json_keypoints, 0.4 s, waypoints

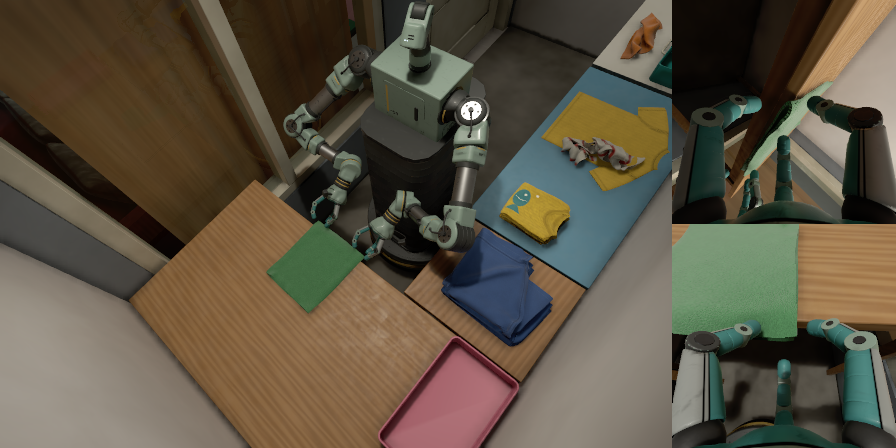R 483 -111 786, 85 3 -53, -23 -87 -43, 60, tips 0 -38 146, 33 19 147, -33 19 147. L 485 104 791, 85 -14 -50, 38 82 43, 60, tips 0 38 146, 33 -19 147, -33 -19 147. Base. Camera 851 605 2204, -24 -41 -88, -67 73 -16
{"right": {"points": [381.6, -115.0, 849.9, 492.5, -76.0, 803.1, 474.0, -145.9, 769.2], "thumb": [0.0, -38.0, 146.4], "index": [33.1, 18.8, 146.6], "middle": [-32.7, 19.2, 146.7]}, "left": {"points": [382.6, 119.7, 851.4, 500.3, 136.1, 808.1, 469.7, 70.9, 773.8], "thumb": [0.0, 38.2, 146.4], "index": [32.6, -18.9, 146.6], "middle": [-32.6, -19.2, 146.9]}, "base": [0.0, 0.0, 0.000]}

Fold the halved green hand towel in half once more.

{"right": {"points": [426.4, -112.9, 853.6, 537.5, -74.0, 807.3, 519.1, -144.3, 773.4], "thumb": [0.0, -38.1, 146.3], "index": [33.2, 19.0, 146.6], "middle": [-32.9, 19.4, 146.7]}, "left": {"points": [422.8, 113.6, 856.7, 540.8, 131.2, 814.4, 510.7, 65.3, 779.4], "thumb": [0.0, 38.4, 146.4], "index": [33.0, -19.4, 146.5], "middle": [-32.7, -19.4, 146.8]}, "base": [-0.1, 0.0, 0.000]}
